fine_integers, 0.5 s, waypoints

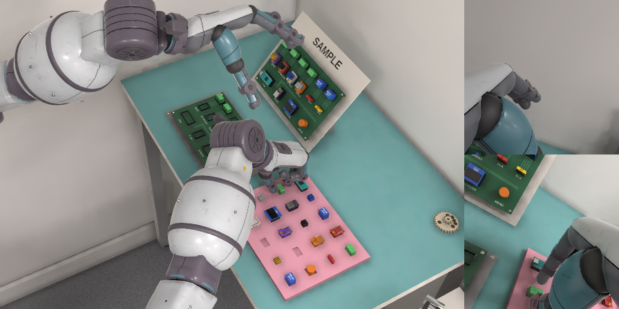R 782 -324 861, 1 -1 -100, 86 -50 1, 6, tips 21 39 153, 23 77 155, 9 54 93. L 709 -326 1266, 21 -72 -66, -97 -10 -21, 119, tips 21 14 152, 30 -130 154, 6 -130 154. Base. Camera 35 -747 1988, 51 38 -77, 60 -80 0
78227,-32418,86052,27142,15619,68,589,2096,3925,15326,2349,7662,15505,857,5447,9271,70915,-32579,126579,18101,-17947,10129,11900,2141,1353,15193,2991,-12961,15359,579,-13011,15448,0,0,0

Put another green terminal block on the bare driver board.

78223,-32372,84930,27137,15609,89,375,2100,4129,15323,2351,7451,15503,854,5450,9216,70936,-32576,126580,18100,-17946,10129,11900,2133,1347,15195,2996,-12955,15362,581,-13005,15449,9,1,-2
